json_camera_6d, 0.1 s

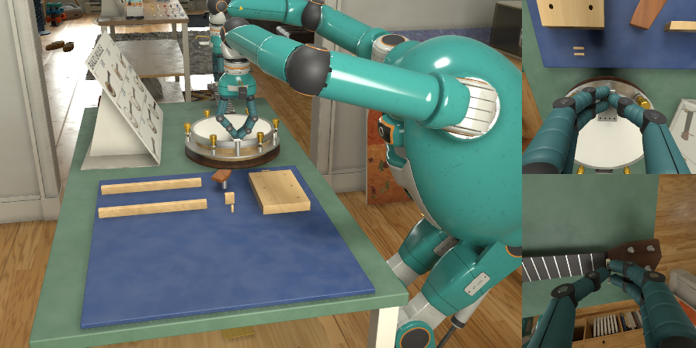R -127 -297 1804, -2 86 51, -16 -51 85, 0, tips 0 -9 145, 12 9 146, -12 8 146. L -57 -102 1390, -1 91 41, -99 6 -15, 0, tips 0 7 144, 12 -7 145, -12 -7 145. Base. Camera 568, 0 -91 -41
{"right": {"position": [-0.127, -0.297, 1.804], "rotation": [-0.988, 0.066, -0.141, -0.155, -0.506, 0.848], "gripper": 0.000, "thumb": [0.000, -0.009, 0.145], "index": [0.012, 0.009, 0.146], "middle": [-0.012, 0.008, 0.146]}, "left": {"position": [-0.057, -0.102, 1.390], "rotation": [0.160, 0.406, -0.900, -0.987, 0.055, -0.151], "gripper": 0.000, "thumb": [0.000, 0.007, 0.144], "index": [0.012, -0.007, 0.145], "middle": [-0.012, -0.007, 0.145]}, "base": [0.000, 0.000, 0.000]}

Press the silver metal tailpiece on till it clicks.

{"right": {"position": [-0.128, -0.297, 1.804], "rotation": [-0.988, 0.066, -0.141, -0.155, -0.506, 0.849], "gripper": 0.000, "thumb": [0.000, 0.005, 0.138], "index": [0.012, -0.001, 0.142], "middle": [-0.012, -0.002, 0.142]}, "left": {"position": [-0.058, -0.113, 1.381], "rotation": [0.065, 0.402, -0.913, -0.998, 0.023, -0.061], "gripper": 0.063, "thumb": [0.000, 0.046, 0.146], "index": [0.012, -0.044, 0.147], "middle": [-0.012, -0.043, 0.147]}, "base": [0.000, 0.000, 0.000]}
